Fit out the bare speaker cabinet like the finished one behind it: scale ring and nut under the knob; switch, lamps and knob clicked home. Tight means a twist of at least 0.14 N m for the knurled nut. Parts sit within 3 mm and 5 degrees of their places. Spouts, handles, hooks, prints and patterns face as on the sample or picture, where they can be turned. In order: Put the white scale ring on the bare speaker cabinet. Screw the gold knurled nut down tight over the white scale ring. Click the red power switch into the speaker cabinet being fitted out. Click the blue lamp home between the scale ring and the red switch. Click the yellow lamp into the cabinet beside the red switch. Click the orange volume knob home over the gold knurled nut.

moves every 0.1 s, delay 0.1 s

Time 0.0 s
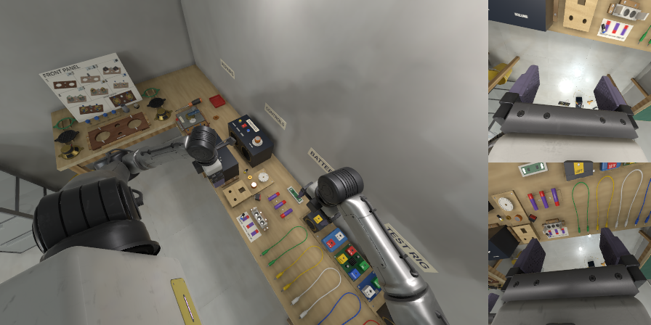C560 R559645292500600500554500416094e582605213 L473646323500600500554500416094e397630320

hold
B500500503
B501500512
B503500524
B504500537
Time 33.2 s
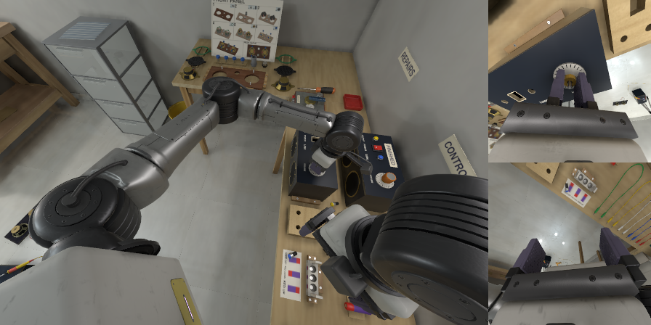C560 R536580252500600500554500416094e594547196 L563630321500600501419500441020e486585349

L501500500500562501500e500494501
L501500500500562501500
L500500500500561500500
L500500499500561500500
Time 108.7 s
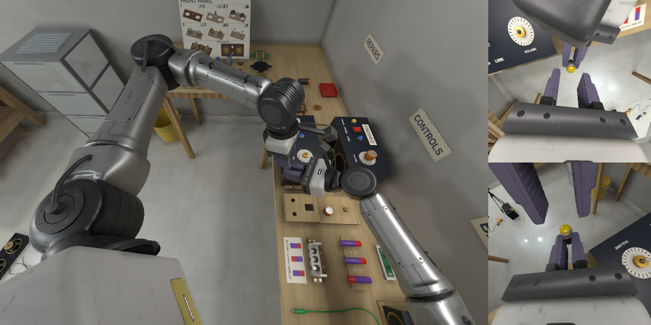C560 R534620312419542542546500589010e585599212 L531607314523597488454500411032e449565359

L500501500
L501504500
L501508499
L502512498500500499500
L502515497
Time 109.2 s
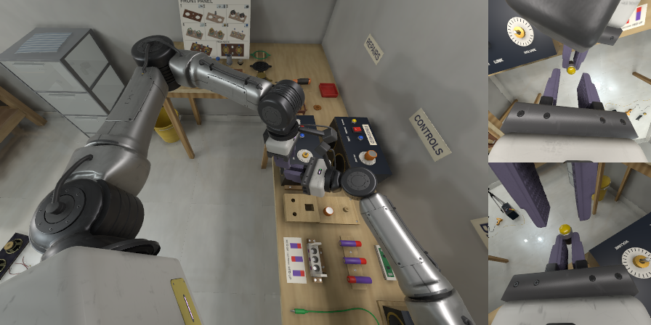C560 R534620312419542542546500589010e585599212 L531608314523597488454500411032e449566359

L502514497
L502510498e503501500
L501505500
R500500500 L500502501
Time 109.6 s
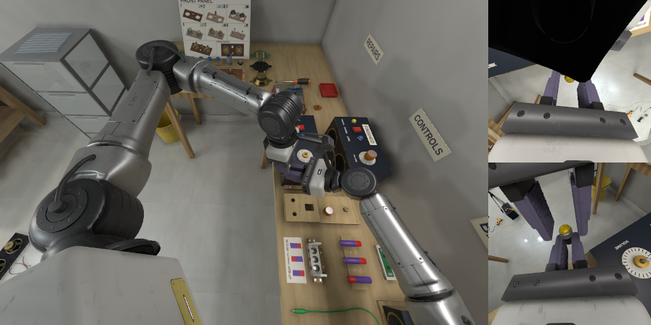C560 R534620312419542542546500589010e585599212 L532614313524596488454500411032e450568359

hold
L500500500
hold
L501500500500500499468
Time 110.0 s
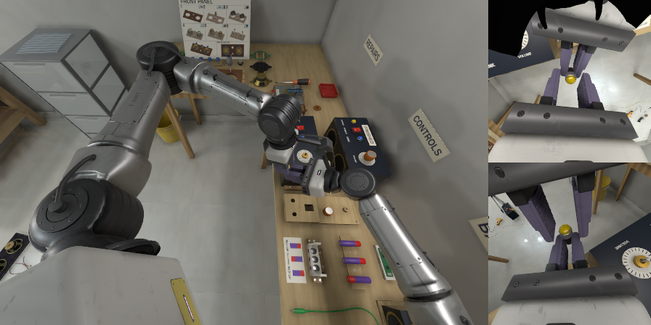C560 R534621312419542542546500589010e585599212 L532615313524596488454500411032e450569359

hold
hold
hold
hold
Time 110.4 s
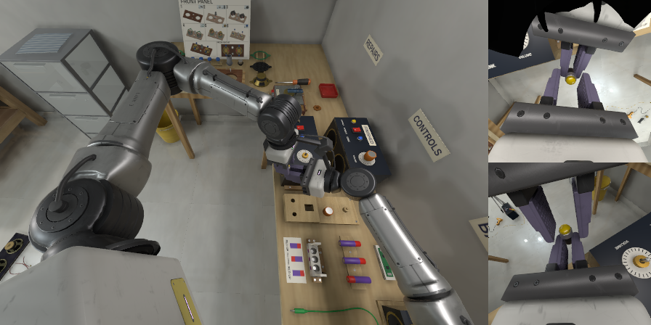C560 R534621312419542542546500589010e585599212 L532615313524596488454500411027e450569359

hold
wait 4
R500500500500500500515
hold
hold
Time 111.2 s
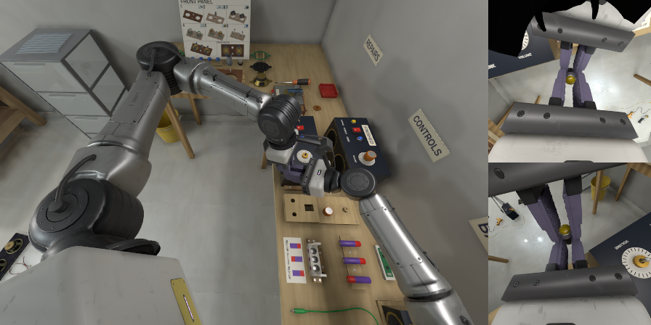C560 R534621312419542542546500589010e585599212 L532615313524596488454500411016e450569359

hold
hold
hold
R503499498 L499497500
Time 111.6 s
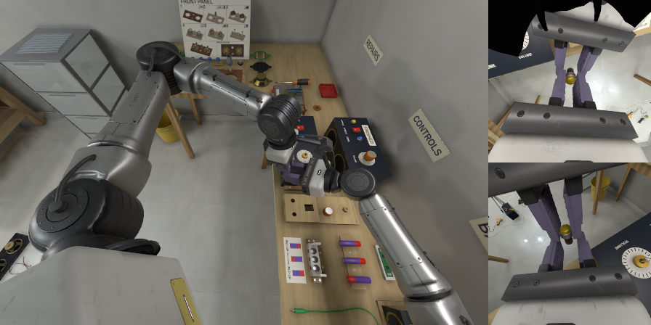C560 R534621312419542542546500589025e585599212 L532615313524596488454500411016e450569359

R509498494 L498493501
R511497486 L501491509501502501500
R509497475e514499475 L506492520502504501500
R501498462e518498465 L512497534503508502500
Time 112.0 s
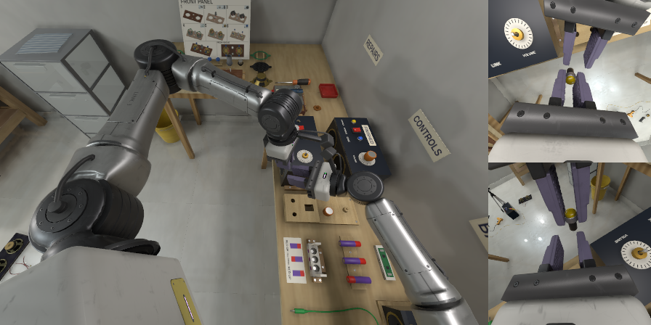C560 R537620308420542542546500589025e587599209 L532612316523597488453501412016e449568359

R490499451e519498457 L519505547505513504500
R481500444e517498454 L523510555507518505500
R477501441e514497454 L525512558508521505500e522499497
R478500443e512495455 L525512559508522506500
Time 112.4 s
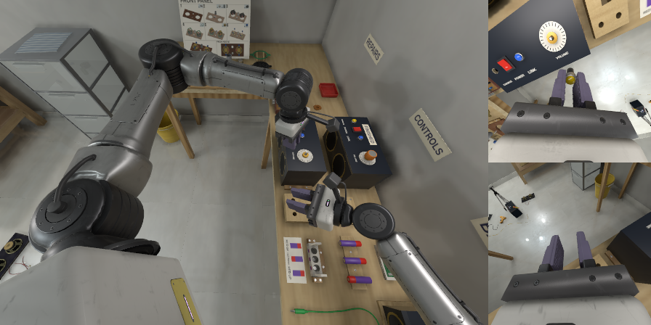C560 R532619287420542542546500589025e594597193 L540614335516598491436504424016e452567359

R480500448e508495461 L525512560508522506500
R484500460e506496469 L525513560507522507500
R490500475e503498481 L525512559506522507500
R495500489e501499492 L522512553505518506500
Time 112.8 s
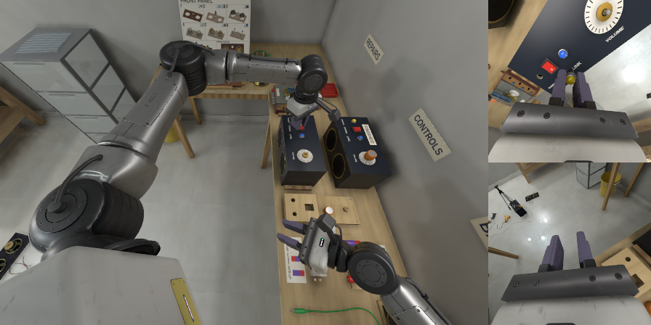C560 R525619268420542542546500589025e598595177 L550619360505600497415502448016e464568358

Re500500498 L518511542504511503500
L511510527502506501500
L505508512
L502505504
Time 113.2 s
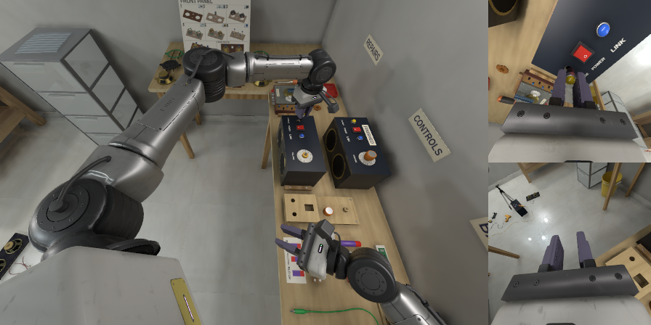C560 R524619267420542542546500589025e598595175 L556623375500600500408500461016e477570354

R500500500 L501503501
hold
hold
hold
L499502501500500501500
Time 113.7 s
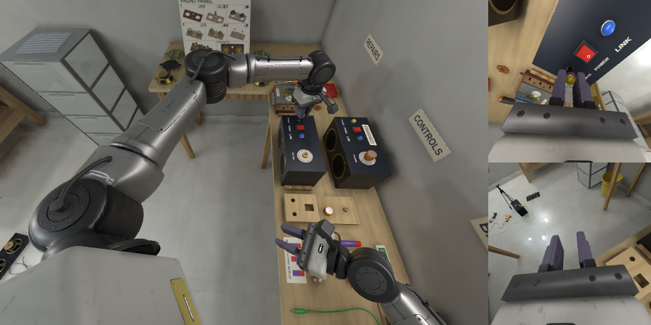C560 R524619267419542542546500589025e598595175 L557624375500600500408500462016e478571354

L498505503
L497508505
L497511505
L498513503
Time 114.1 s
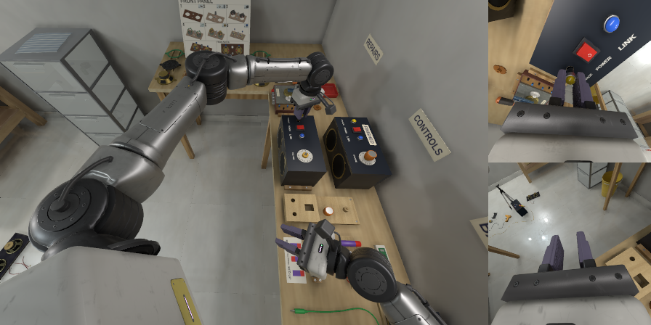C560 R524619267419542542546500589025e598595175 L556626377499600500408500462016e478571353

L499514501
L499514499
L499513499499500501500
L498512499
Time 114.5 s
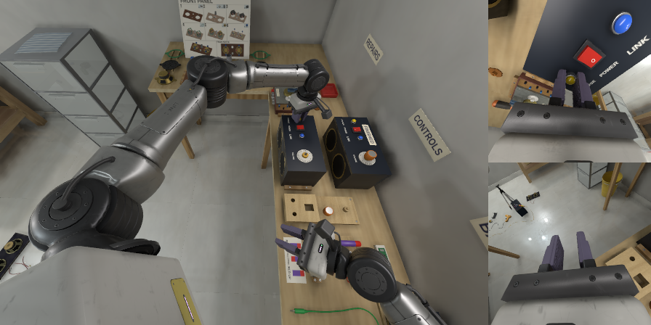C560 R524619267419542542546500589025e598595175 L555631377500600500408500462016e478574353

L496516499500500502500
L495521498
L494524498500500502500
L494525498
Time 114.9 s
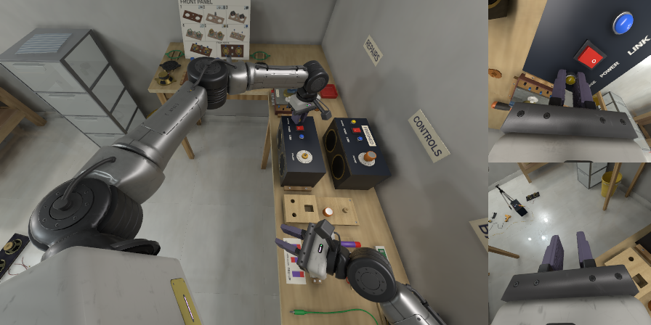C560 R524619267420542542546500589025e598595174 L555632377499600499408499462016e478575353

L494525498
L494525498500499503500
L494523498
L496514499500499502500
L498505499500499501500
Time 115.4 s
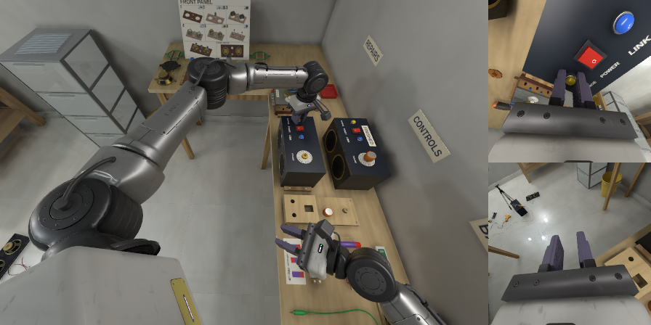C560 R524619267420542542546500589025e598595174 L555632377499600500407499462016e478575353

L499503499
hold
hold
hold
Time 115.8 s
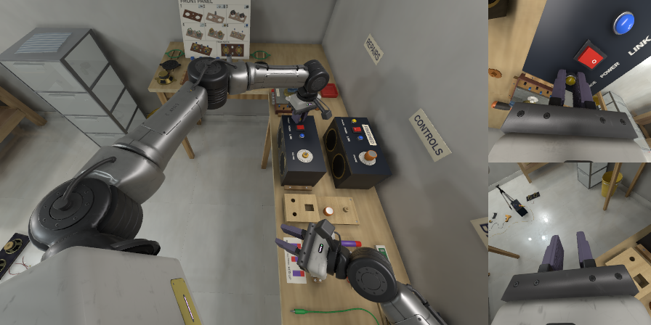C560 R524619267419542542546500589025e598595174 L555632377499600500408499462016e478575353

L499500499
L500498499
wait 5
L500498500500500500518
hold
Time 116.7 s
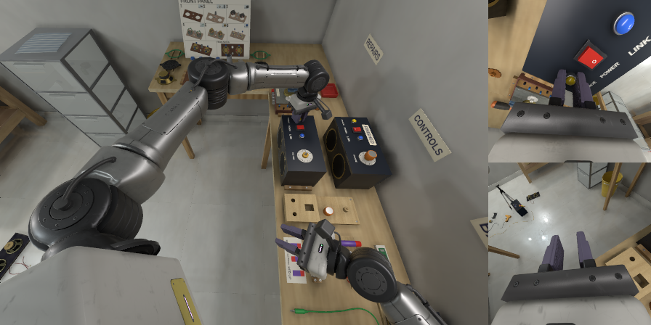C560 R524619267419542542546500589025e598595175 L555632377499600500408499461016e479575353

hold
hold
hold
L500500499
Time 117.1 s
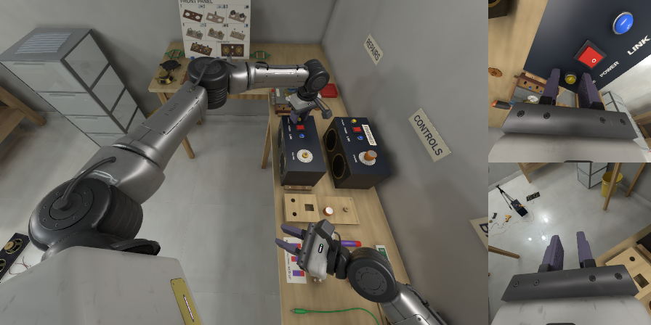C560 R524619267419542542546500589025e598595175 L555632377499600500408499461034e478575353

L500498499
L500495500
L502491494e499491500
L504485483
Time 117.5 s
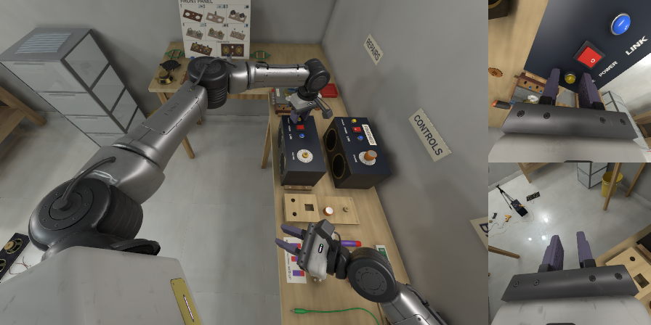C560 R524619267419542542546500589025e598595175 L555631377499600500408499461034e478575353

L508480468
L512478454
L514479444500499500500
Re501500500 L515484441500496500500e512490495
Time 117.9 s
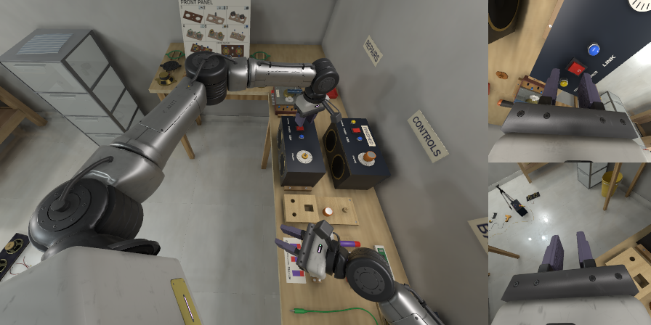C560 R524620267419542542546500589025e598596174 L559624365499600500408499461034e478571353

L515491440500490500500e517491493
L516497439500483500500
L516500438499479500500
L516500437499478500500
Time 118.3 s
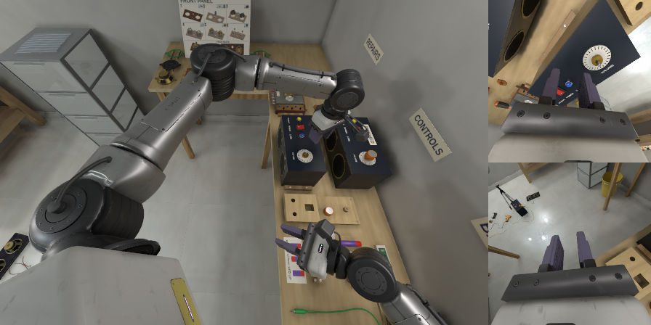C560 R524619267419542542546500589025e598595175 L565618340499600501414500449034e484567351

L515506440500478500500e527501485
L513515445500478500500e527504484
L511528452500477500500e526512484
Re500500500 L510541459500477500500e523520484
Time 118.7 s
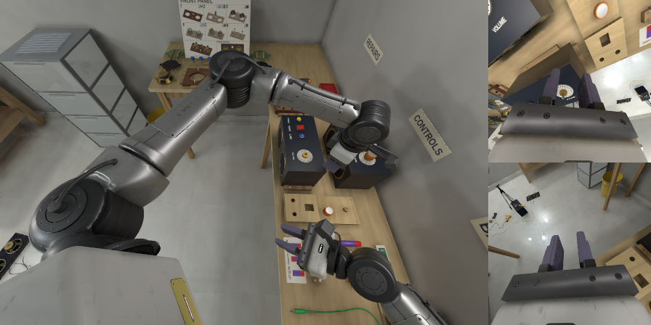C560 R524619267419542542546500589025e598595175 L571621315499600500434500425034e495568345

L509549463500478500500
L509552465500479499500
L507547469500483499500
L505540477500489500500
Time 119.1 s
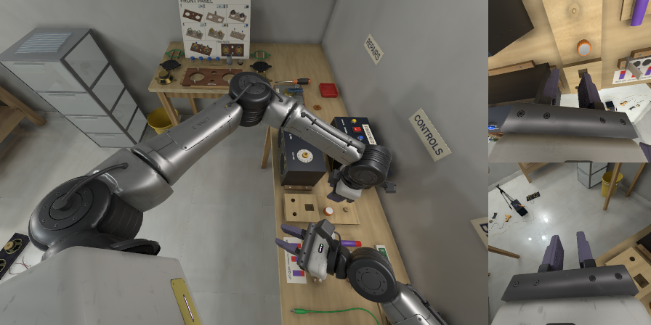C560 R524619267419542542546500589025e598595175 L575640299499600501461500408034e505578337

L504529486500494500500
L502518493
L500509498
hold
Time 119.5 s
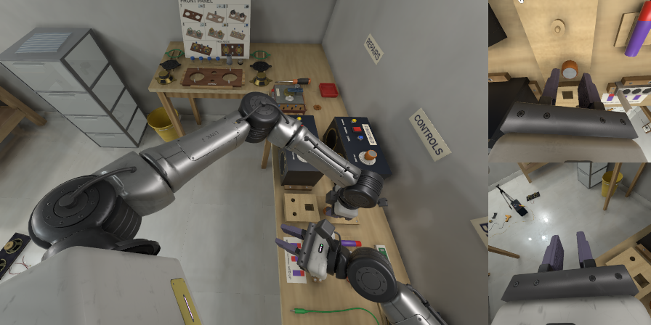C560 R524619267419542542546500589025e598595175 L577653292499600501471500404034e509586332

hold
hold
hold
L501500500500500500508
hold
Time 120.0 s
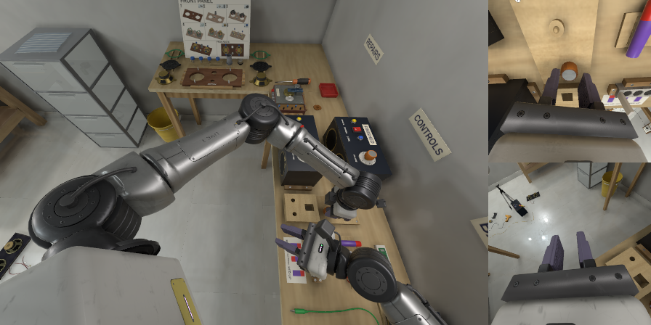C560 R524619267419542542546500589025e598595175 L577654292499600501471500404034e509586332

L500500500
Le501496500
hold
hold
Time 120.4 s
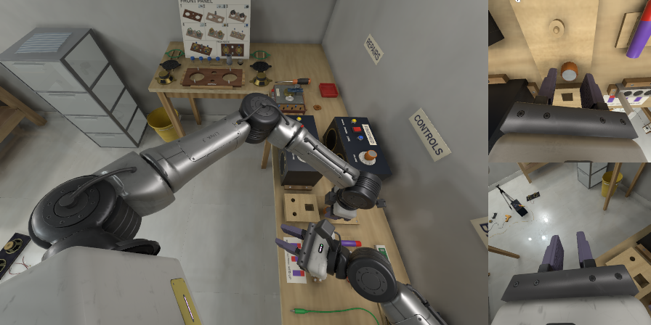C560 R524619267419542542546500589025e598595175 L577654292499600501471500404042e509586332

hold
L500503500
L500506500
L500512500499500499500
L501515500
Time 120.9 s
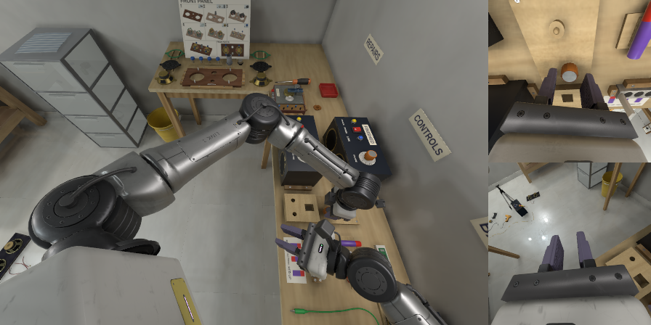C560 R524619267419542542546500589025e598595175 L577655292499600501471500404042e509586332

L500514501
L500509500
L500504500
hold
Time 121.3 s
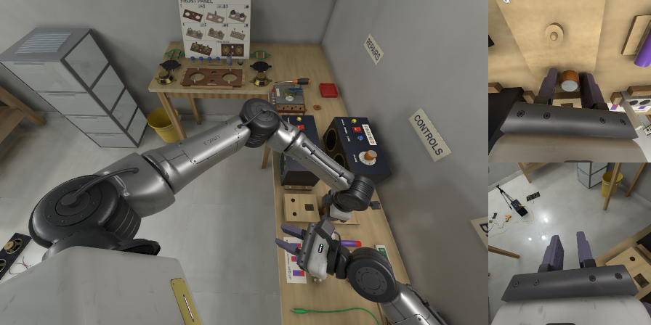C560 R524619267419542542546500589025e598595175 L577660292500600500471500404042e509589331

hold
L500500501500500500460
L500500501500500500460
L500500500500500500460
L500500500500500500462
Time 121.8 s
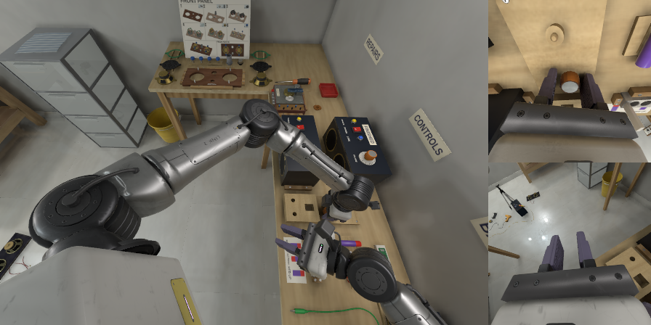C560 R524619267419542542546500589025e598595175 L577661292500600500471500404038e509590331

hold
hold
L500499500
L500497500
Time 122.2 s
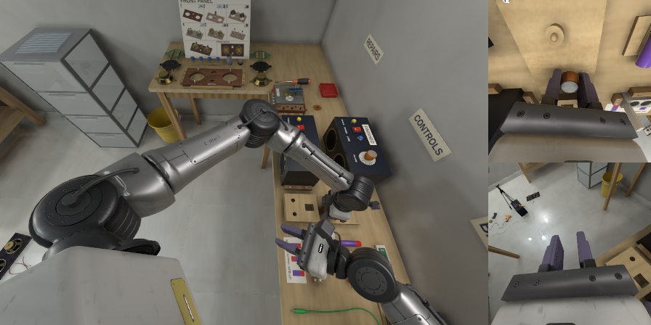C560 R524619267419542542546500589025e598595175 L577661292500600500471500404029e509590331

L500492501
L497481506
L494469513
L491457521e486474518
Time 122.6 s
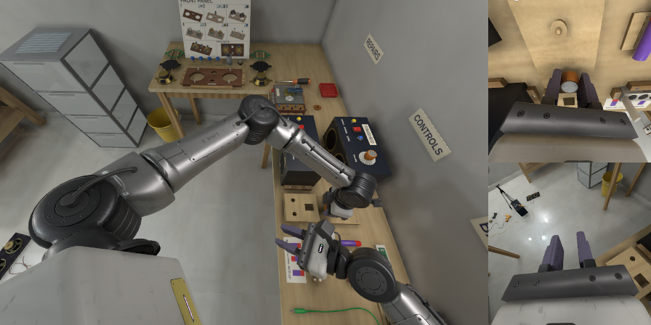C560 R524619266419542542546500589025e598595175 L576655294501600500471500404029e508588333

L489450526e481468521
L487445528
L486446529
L485450532
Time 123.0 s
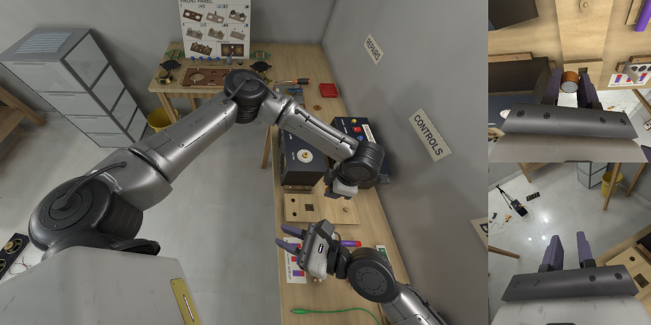C560 R524619267419542542546500589025e598595175 L571634304501600500471500404029e501576341

L484459535
L480473544e468484518
L477487550e465491518
L479499545e471497514
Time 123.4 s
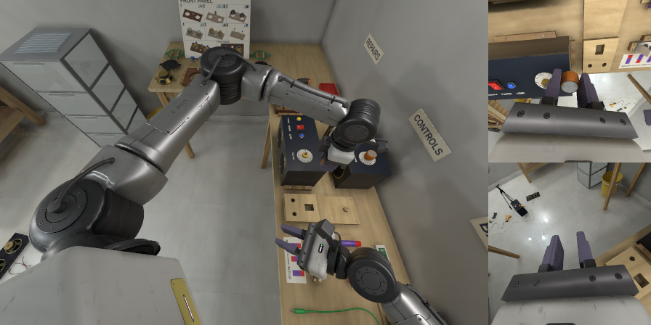C560 R524619267420542542546500589025e598595175 L564619321500600500471500404029e489567348

L485503533e477502510
L492505517
L498505506
hold
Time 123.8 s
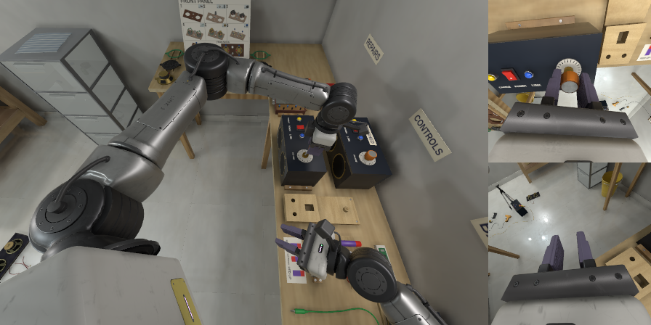C560 R524619267419542542546500589025e598595175 L558620333500600500471500404029e479567353

L500501500
hold
hold
L497502500
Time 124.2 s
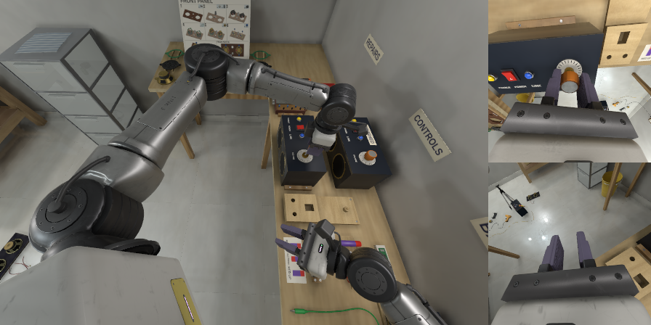C560 R524619267419542542546500589025e598595175 L558621333500600500471500404029e479567353

L495505501
L492509502
L492511501
L494513500
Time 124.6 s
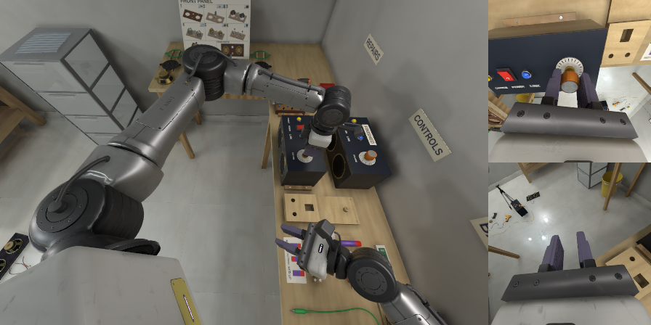C560 R524619267419542542546500589025e598595175 L556623333500600500471500404029e477568354

L498513500
L499513500
L499512500500500501500
L498512500
